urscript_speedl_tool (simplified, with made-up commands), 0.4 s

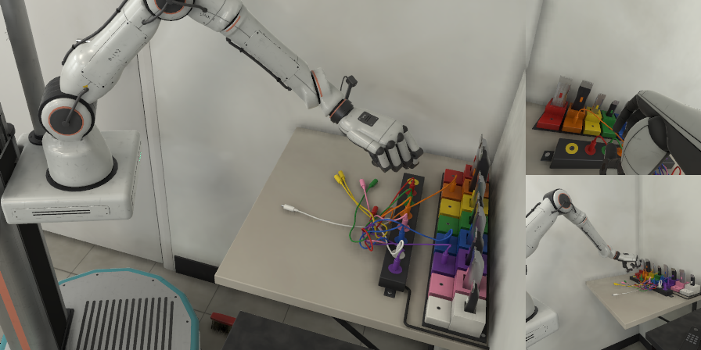R 357 810 1097, 45 89 -9, 66 -40 -63, 13, tips 24 42 154, 24 91 157, 9 62 105, -14 57 94, -30 56 84. Base. Camera 919, 1 61 79, 100 -2 0

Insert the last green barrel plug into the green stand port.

speedl(in_tool([0.022, -0.105, -0.005, 0.25, 0.12, 0.83]), a=5)
rq_move(231)
set_thumb([0.000, 0.000, 0.000])
set_index([0.000, 0.000, 0.000])
set_middle([0.000, 0.000, 0.000])
set_ring([0.000, 0.000, 0.000])
set_little([0.000, 0.000, 0.000])
set_base([0.000, 0.000, 0.000])
